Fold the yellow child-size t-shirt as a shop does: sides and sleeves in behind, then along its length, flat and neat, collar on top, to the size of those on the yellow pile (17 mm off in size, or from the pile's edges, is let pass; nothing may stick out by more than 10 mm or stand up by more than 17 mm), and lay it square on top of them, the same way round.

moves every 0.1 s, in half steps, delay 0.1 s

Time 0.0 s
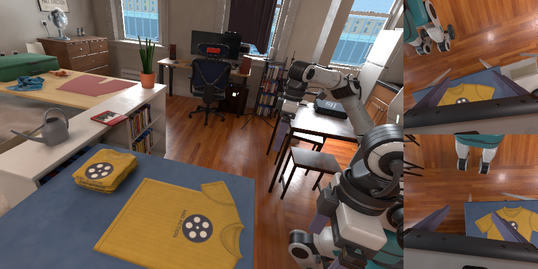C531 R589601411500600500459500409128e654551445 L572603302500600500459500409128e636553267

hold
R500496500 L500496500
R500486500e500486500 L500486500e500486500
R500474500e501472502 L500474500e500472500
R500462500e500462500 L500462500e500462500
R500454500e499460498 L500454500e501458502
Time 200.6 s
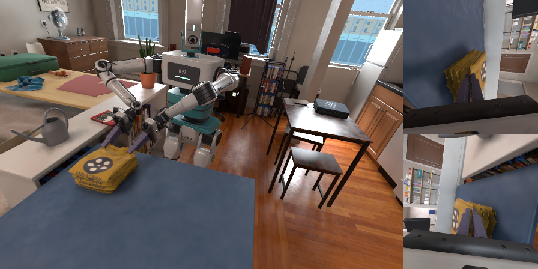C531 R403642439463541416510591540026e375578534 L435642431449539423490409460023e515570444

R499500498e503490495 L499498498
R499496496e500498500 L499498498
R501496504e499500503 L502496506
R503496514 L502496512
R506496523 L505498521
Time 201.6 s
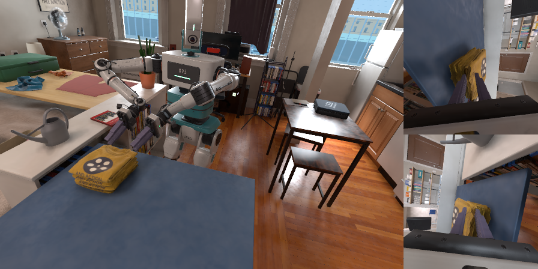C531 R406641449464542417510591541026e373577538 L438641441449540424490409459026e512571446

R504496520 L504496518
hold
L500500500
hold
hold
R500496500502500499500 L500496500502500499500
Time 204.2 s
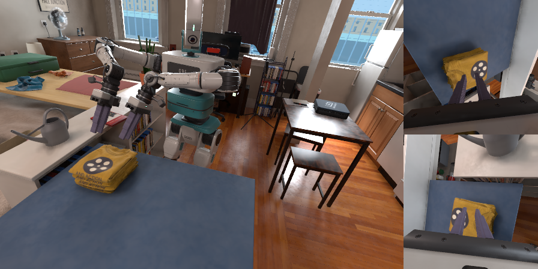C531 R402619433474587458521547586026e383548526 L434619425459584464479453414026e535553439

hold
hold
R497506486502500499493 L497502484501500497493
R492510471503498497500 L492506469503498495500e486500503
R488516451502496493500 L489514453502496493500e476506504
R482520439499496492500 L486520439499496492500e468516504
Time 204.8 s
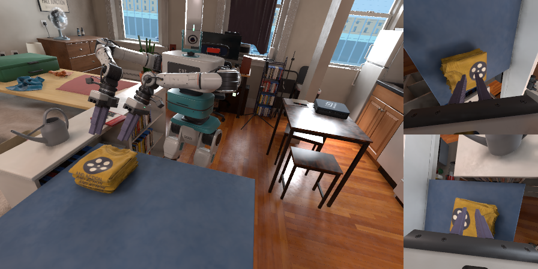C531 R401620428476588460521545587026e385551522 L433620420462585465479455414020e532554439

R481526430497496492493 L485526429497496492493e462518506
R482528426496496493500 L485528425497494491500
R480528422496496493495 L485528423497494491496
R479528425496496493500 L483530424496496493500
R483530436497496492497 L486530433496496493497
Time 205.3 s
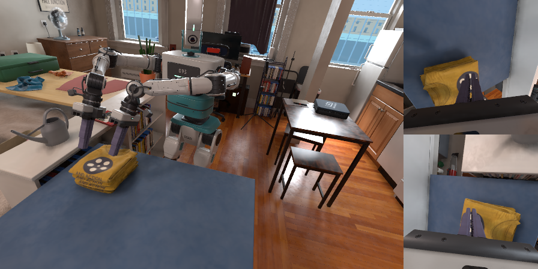C531 R395628408485589458522545587005e395562510 L428627400471588462478455413005e519561443

R485530450497496492500 L489530447496496493500
R491530467 L490530465
R494532483 L494532481
R499536492 L497534492
R499538496 L499538498
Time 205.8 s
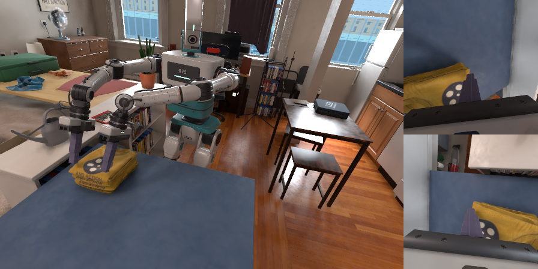C531 R392636399490589457521545587000e403571503 L426636390475588460478455414000e511569446

R497538499 L500538500
R500536500 L500536500
R502524499e503506501 L500526500
R501516502 L500516500
L500512500
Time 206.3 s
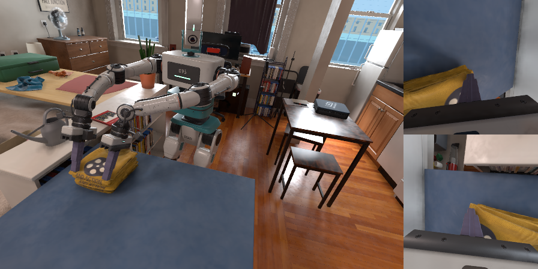C531 R392644399489589456521546586000e403574503 L426644390475588459479454414000e511573446

R500512500 L500508500
R500498500501498497500 L500494500
R504480501501498496500 L496478501
R509462497499496492500e494492502 L490462501503502501500e497474503
R517450494496492487500e493482504 L482452504502504506500e496480501
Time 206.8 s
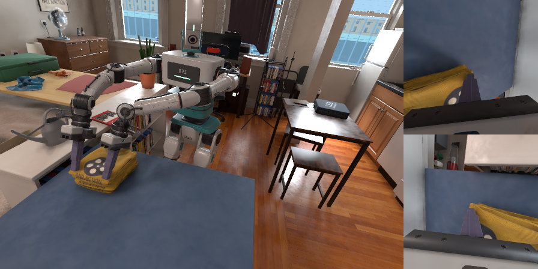C531 R393641398492589455521545587000e402573503 L425641390475588460478454414000e510570447

R525464494496490482500e491484505 L473462507502504512500e500486500
R535484490496490482500 L467486509504506513500e498498501
R533508491497494486500 L468508506504506511500e495510504
R523522494497498492500 L476522504
R512536498 L489536504501502502500
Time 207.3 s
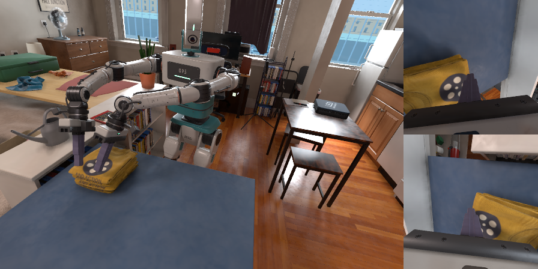C531 R400636396507588452522545586000e402573503 L418636391465586463479455413000e509571448

R502538499 L496538501
R500534500 L499534498
R500526500 L499524498
R498516501 L500514500
R500510500
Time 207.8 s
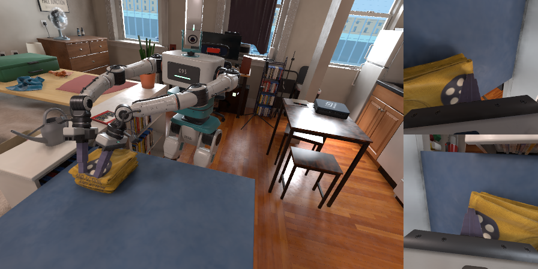C531 R401644396508587451522546586000e403576503 L417643392464586464478454414000e508575448

R500494500 L500494500500500500500
R499476503 L503474501
R496456508501500504500 L508454506
R494440519503502508500 L514442516
R492438540504506511500 L527438535501500502500e552448474
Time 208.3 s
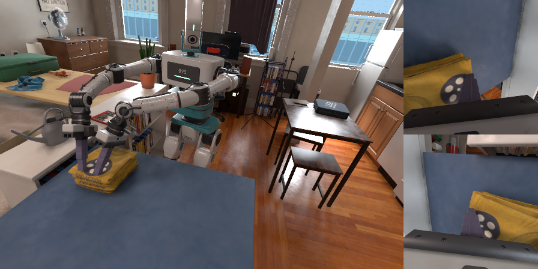C531 R401637397506588452521546586000e399571505 L418636393464586463479454414000e512569446

R489442563506510517500 L537440553501502504500
R491448581504510520500 L544446569
R497456592504510520500 L544452580503502503500
R504466594506510517500e463444554 L539464584503502503500e558460489
R509474590505508515500e475450546 L534476583503502503500e544468494
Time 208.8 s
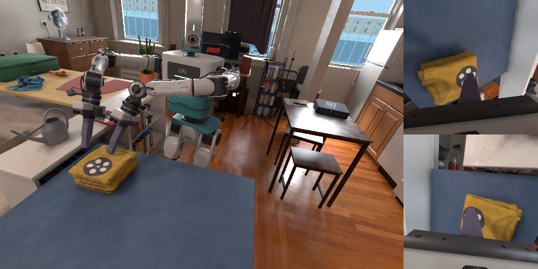C531 R399623417487589455521546586000e386554520 L428622410461585464479454414000e531556439

R510484575506506511500 L528486571e531478498
R508492556505506509500 L520492554e517484501
R504498530 L510498528
hold
hold
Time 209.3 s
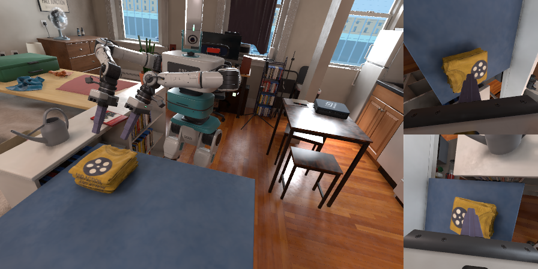C531 R401619432477588459521546586000e383549526 L434619424460585465479454414000e535552439

L498500501
hold
hold
R501502504502498499540 L503504503499500498538
R501506510504496499500 L505508509503498497500
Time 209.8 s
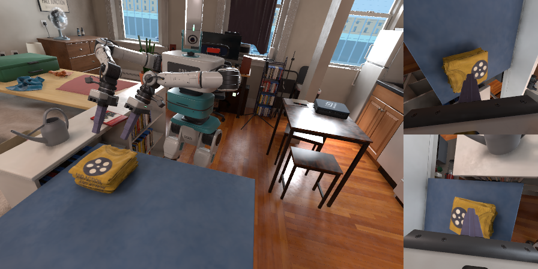C531 R402619432478589459521545587000e383549526 L434619424460585465479455413000e535552439

R504514520505492496500 L510514516506494494500
R507520527506488494500 L514520523507490489500
R506526532510482492500 L516528528508488485500
R507532534514480491500 L518534528511486482500
R506536530516478490500 L516538524513484481500
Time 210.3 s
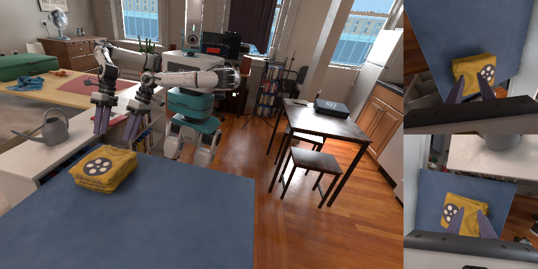C531 R403625440488593465512537592040e379553531 L438625430473591469482463409038e529553440

R505538521516478490500 L514540516513484481500
R502540512513482494500 L510540509511486484500
R502540506509486495500 L506540504508490487500
R503540503509486495500e503518489 L503540501506492487500
R501538502509488495500e504514488 L501540502507494489500
